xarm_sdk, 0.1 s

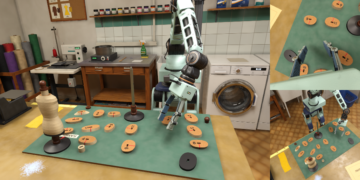R 604 -12 98, 25 -40 -88, -84 -54 1, 71. Base. Camera 1316 48 517, -90 -24 -36, -24 97 -5
arm.set_servo_cartesian([604.5, -11.6, 97.8, 179.5, -28.4, -57.2])
arm.set_gripper_position(435)
base.move(0.0, 0.0, 0.0)

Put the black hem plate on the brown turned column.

arm.set_servo_cartesian([635.9, 23.8, 94.8, 180.0, -28.2, -42.4])
arm.set_gripper_position(459)
base.move(-0.1, 0.1, 0.0)
